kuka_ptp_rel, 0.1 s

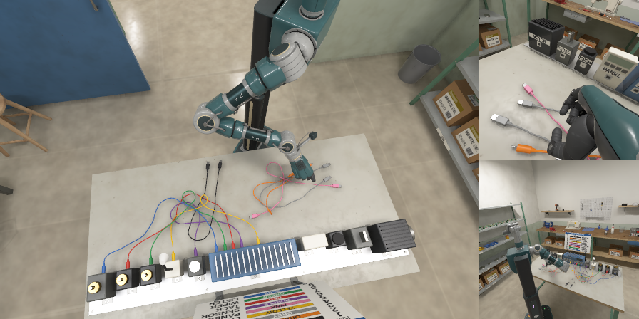R joints -51 41 10 133 4 -44 81, 305 -282 81, 24 33 -91, 79 -61 -1, 12, tips 17 28 106, 17 67 107, 7 43 74, -10 40 66, -21 39 60. Torso joints 807. Base. Camera 224 -774 1142, -19 34 -92, 87 50 1

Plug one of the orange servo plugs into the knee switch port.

PTP_REL {A1 0.93, A2 -0.42, A3 -2.97, A4 -1.11, A5 -1.50, A6 1.90, A7 -1.50}
GRIP(12.3)
